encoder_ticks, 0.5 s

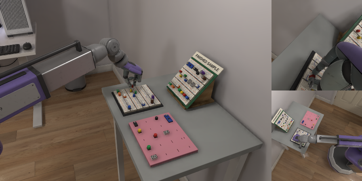R joints -41 96 173 -15 -65 26, 634 469 841, -5 -3 -100, 95 29 -6, 0, tips 15 37 122, 16 58 121, 7 34 79, -9 30 72, -17 31 64. Torso joints 480. Camera 597 -387 1379, 5 83 -56, 100 -7 -1
1583,3140,173,1880,1305,2346,0,15,37,122,16,58,121,7,34,79,-9,30,72,-17,31,64,480

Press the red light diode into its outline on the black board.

1582,3134,174,1873,1307,2361,0,16,42,120,17,55,120,7,33,79,-8,29,70,-16,32,65,480
